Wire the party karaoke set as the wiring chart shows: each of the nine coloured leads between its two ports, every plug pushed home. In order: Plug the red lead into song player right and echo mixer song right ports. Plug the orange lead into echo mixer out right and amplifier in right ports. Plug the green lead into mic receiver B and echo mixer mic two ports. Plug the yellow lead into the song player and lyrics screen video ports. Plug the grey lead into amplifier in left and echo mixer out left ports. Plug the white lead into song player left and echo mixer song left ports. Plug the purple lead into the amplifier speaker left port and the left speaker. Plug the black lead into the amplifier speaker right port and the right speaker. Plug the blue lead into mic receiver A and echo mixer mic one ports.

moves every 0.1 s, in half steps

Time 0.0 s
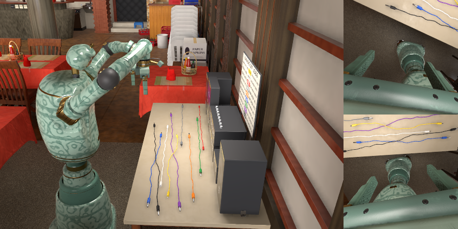C526 R465638615501600500513500401110e433602552 L438659704500600499513499401110e391618759

hold
R500506500 L500506500
R502520500e506518499 L500520500e500512500
R504538500e510536497 L502536500e500522500
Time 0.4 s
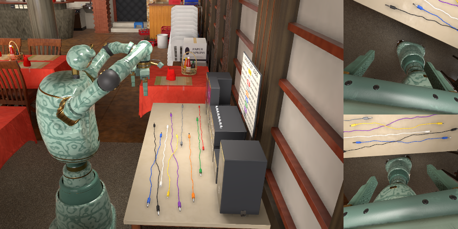C526 R465641615501600500513500401110e434604552 L438662704500600499513499401110e391619759

R504550500500500502500e513548495 L502550500500500502500e498528500
R502552500e515550494 L502552500e494524497
R498548500e513548493 L498548500e491518495
R496542500e511544493 L496540498e483506490
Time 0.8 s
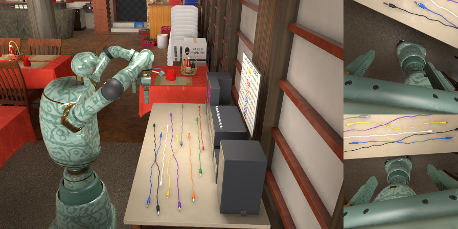C526 R466652615500600500513500401110e437614551 L438673705500600499513499401110e390625759

R494536499e511542495 L496538498e478498485
R494526499e508538497 L498528500500500498500e479506488
R496510500500500498500 L496512500e478492485
R496500500 Le483484488
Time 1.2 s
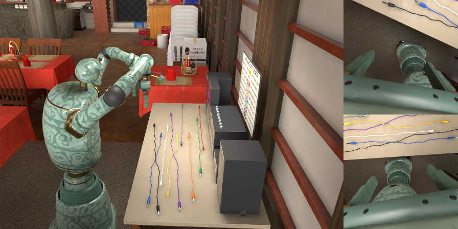C526 R465656615501600500513500401110e438621550 L438677705501600499513499401110e386625756

hold
hold
hold
hold
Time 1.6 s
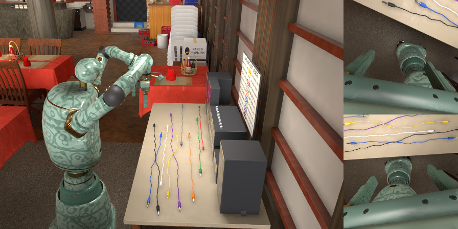C526 R465656615501600500513500401110e438621550 L438677705501600499513499401110e385623755

B502502499
B505507497
B508512495
B512517494
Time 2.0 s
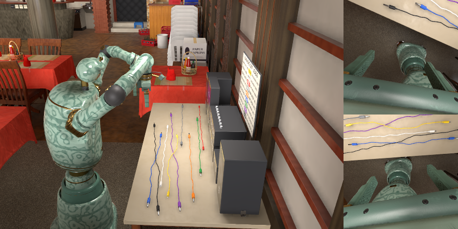C526 R467656617501600500512500401110e439621552 L440677707501600500512499401110e387623758

B515521492
B518525490
B521529488
B523533487
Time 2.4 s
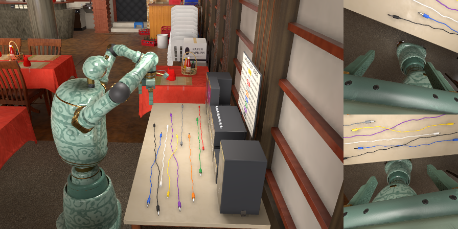C526 R472656626501600500509500400110e443621561 L449677716501600500509499400110e397623768

B525535487
B527537486
B527538485
B528539484
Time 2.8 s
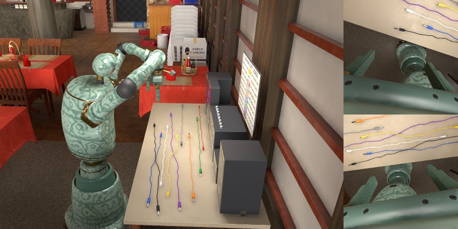C526 R481656638501600500505500400110e448621574 L462677729501600499505499400110e411623782

B528539485
B528539485
B527538485
B525536486
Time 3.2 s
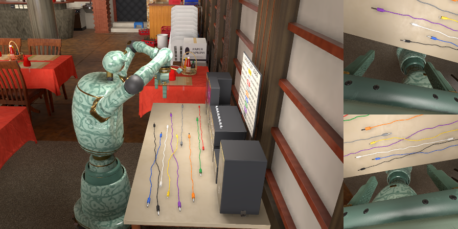C526 R491656649501600500501500400110e455621587 L475677741501600499501499400110e427623797

B523533487
B521530489
B519526490
B516522491
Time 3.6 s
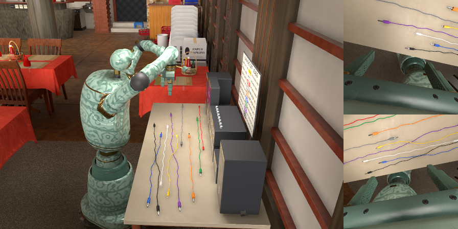C526 R498656658501600500497500400110e461621597 L485678750500600499498499400110e440623808

B513518493
B509513495
B505508497
hold
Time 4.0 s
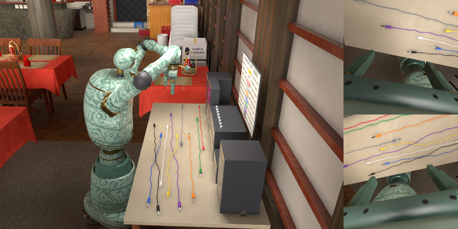C526 R501656661501600500496500400110e464621601 L490678754500600499496499400110e446623813

hold
hold
hold
hold
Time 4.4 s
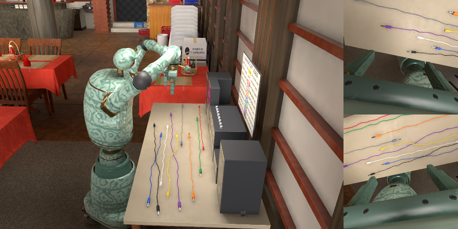C526 R501656661501600500496500400110e464621602 L489677754501600499496499400110e446623813

hold
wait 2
L502500500
L506500499498502496500
L514502498499506492500
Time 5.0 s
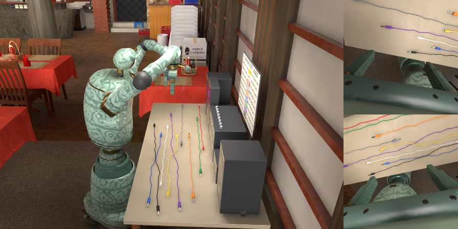C526 R501656661501600500496500400110e464621602 L490678754501600499496499400110e446623813

L520504498497508488500e500502500
L529504497498510486500e500502502
L537504494496514481500e502506504
L543504493497516477500e504508504
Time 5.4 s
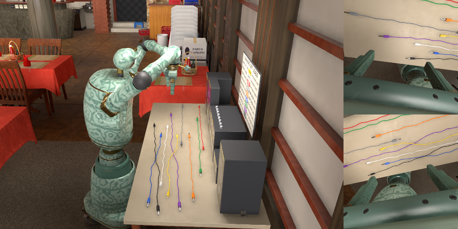C526 R501656661501600500496500400110e464621602 L496679753511599497488498401110e447624813

L551502494497520473500e503510506
L557498491498524470500e505512509
L564494489498528464500e505512507
L568490486499532460500e503514508
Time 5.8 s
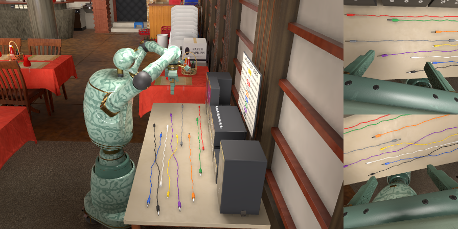C526 R501656661501600500496500400110e464621602 L508678751531595491471501404110e448626814

L570486484501536456500e503516510
L575478480504540450500e505518511
L573468476506544446500e505518511
L570462472511548443500e505518511
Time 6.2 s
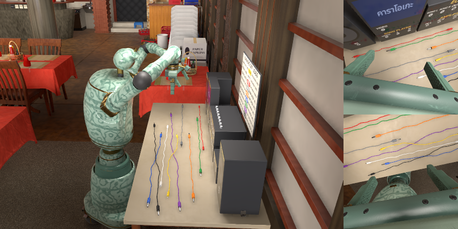C526 R501656661501600500496500400110e464621602 L523674747556580481448516416110e449629816

L564454467515552439500e503520512
L557448462520556434500e503522512
L545442457522558430500e502524514
L530440451526560429500e503522512
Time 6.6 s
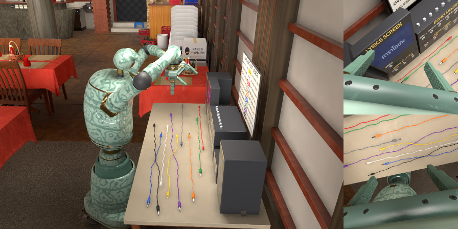C526 R501656661501600500496500400110e464621602 L535664739576554464436553444110e450633818

L514440447533562425500e503524512
L497442443537562422500e503526512
L479446439539564420500e503524512
L457452435542566418500e501520512
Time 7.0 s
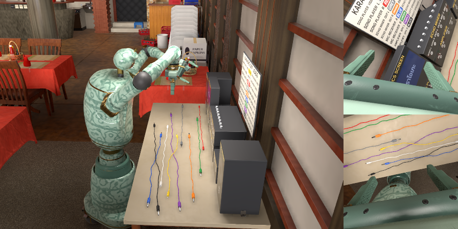C526 R501656661501600500496500400110e464621602 L535653727575524439461591487110e451637820

L439462433544566417500e501518510
L423476435544566417500
L413494438546568419500
L406514447547568423500e502502500
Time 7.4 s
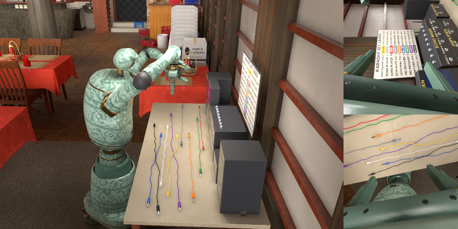C526 R501656661501600500496500400110e464621602 L520648714549510414522595523110e451639821

L402534458551568425500e504500498
L405554473552568430500e506500497
L413572490554566436500e508502497
L423584507553564440500e509500495
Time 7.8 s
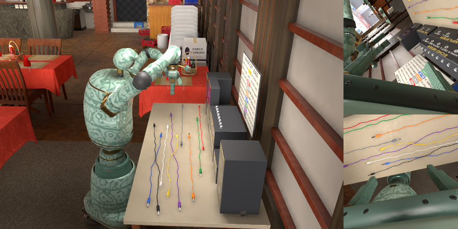C526 R501656661501600500496500400110e464621602 L501658708514527405576559528110e452639820

L433590524555564444500e507496495
L445592542554562450500e507496495
L460590554555556456500e507496495
L472588565555552460500e507494493
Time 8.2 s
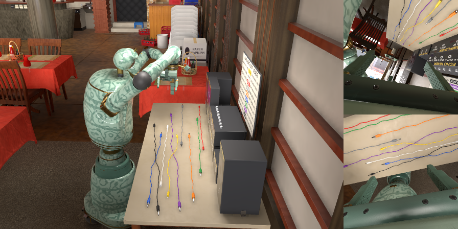C526 R501656661501600500496500400110e464621602 L490677716493560420598518505110e453639820

L484580573555548464500e507494493
L495568576552544468500e507494493
L501558579550540472500e507496493
L507548577547534477500e507494493
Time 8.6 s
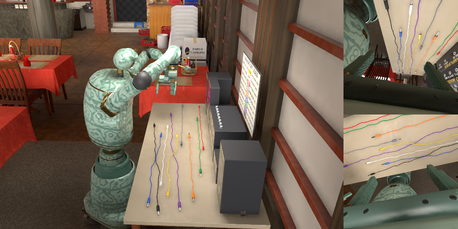C526 R501656661501600500496500400110e464621602 L489692731489585449597498476110e454639819

L511538576546530481500e507492493
L514530570542526483500e507494493
L515522564538522486500e505494495
L515516558534518488500e505496495
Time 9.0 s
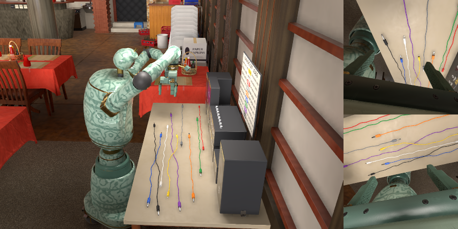C526 R501656661501600500496500400110e464621602 L492699746494597477590496457110e454638819

L514510552529514489500e504498496
L511506544525512493500e504498496
L508502533521510494500e502494496
L507502525517506496500e504498496
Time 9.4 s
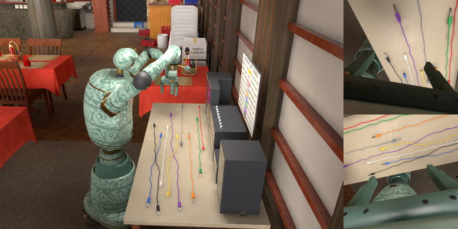C526 R501656661501600500496500400110e464621602 L495700755498600495585499448110e455638818

L506500517510504497500
L503500510506502499500
hold
hold
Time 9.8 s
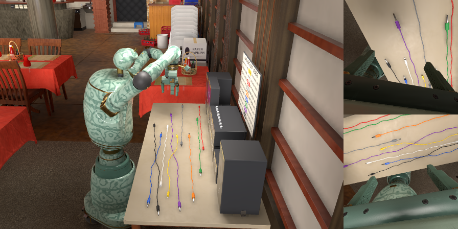C526 R501656661501600500496500400110e464621602 L496700758500600500585500447110e455638818

hold
hold
L498498500
hold
L498498500
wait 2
R506512499500508498460 L509506511502498496460e501512506
R516528498501516494460 L520512520505494495460e505524511
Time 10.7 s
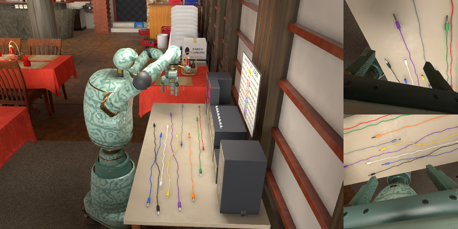C526 R501657661501600500494500400092e464622601 L496701758500600501585500447092e455638818

R526544499503524490460 L529516528505492495460e507530511
R532552498503530490460 L533520530505492495460e507530509
R535556496501534488472 L538522537507490491472
R535558494502534486500 L542524541509488491500
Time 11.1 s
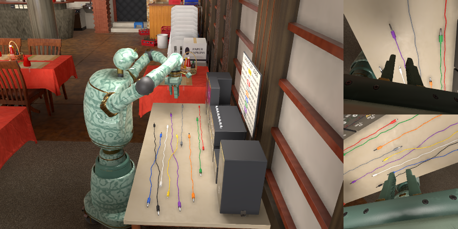C526 R508667660508600501474503403024e467628599 L503705765505600504588498452024e456644820

R535560494500534486500 L543524543509488491500
R537560494499536488500 L545526544509488491500
R537560494499536488500 L547528546511488489500e512524501
R535560494499534488500 L547528548511486491500
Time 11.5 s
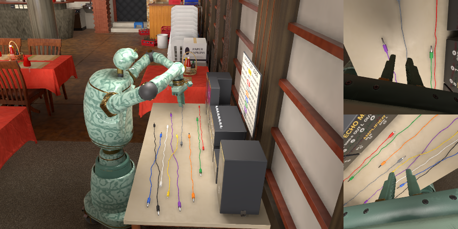C526 R516680659517599497451506413024e471634598 L513710774510599512592495460024e458647820

R535558494497534488500 L545526546511486491500
R535558494495536487500 L547526546511488491500
R535558494495536487500 L547526546511488491500
R533558492495534487500 L547526548511486491500e514520498
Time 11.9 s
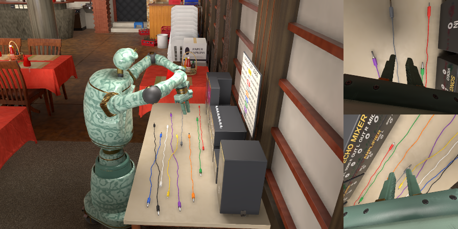C526 R524692658523597490431509428024e476640600 L523716783514597520595493469024e461650820

R533558492495534487500 L545526546511486491500e517522496
R533558492493534487500 L545526546511486491500e519520494
R533558492493536489500 L547526546511486491500e521512488
R533558492491536489500 L547526548511486491500
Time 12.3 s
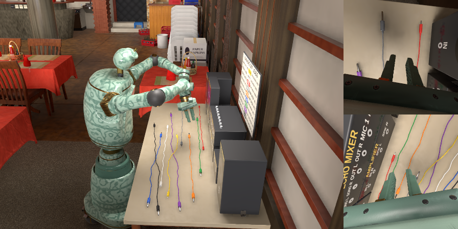C526 R531705656527594479416513448024e481645604 L533722793517594529597489478024e465654818

R533558492491536489500 L545528547513486493500
R533556492491534489500 L545526546513486493500
R531556492491534491500 L545524546511488493500
R529556491491534491500 L545524546511488491500
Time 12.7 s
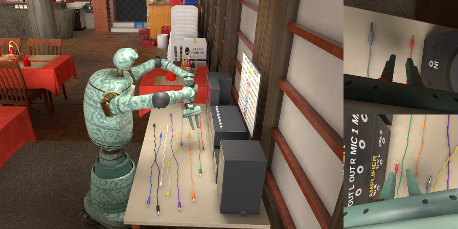C526 R538717654526591467406516470024e486652612 L542728802517591538598487487024e471657814

R529556491491536493500 L543524543511486493500
R529554491491534493500 L538524539511488495500
R527554491491532493500 L533524532511490495500
R523552493491530495500 L523524525509492495500
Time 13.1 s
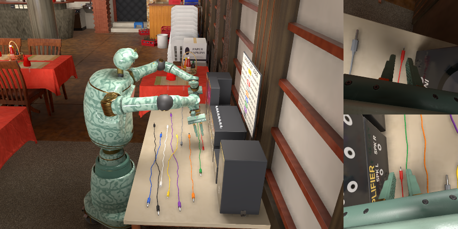C526 R545729652520587455402519493024e490660623 L551733811517587546599484495024e477661809

R515550496493524495500 L516526516506494497500
R508546497494516497500 L509526511504496498500
R502528498 L504516504502498498500
L500504500
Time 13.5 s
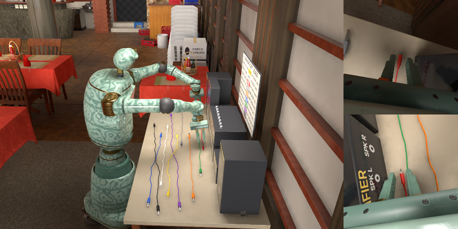C526 R547738652515585449402520505024e492668630 L553738813516585549598483498024e479664806

hold
hold
hold
hold
R505510505500500500497 L508516501500500496497
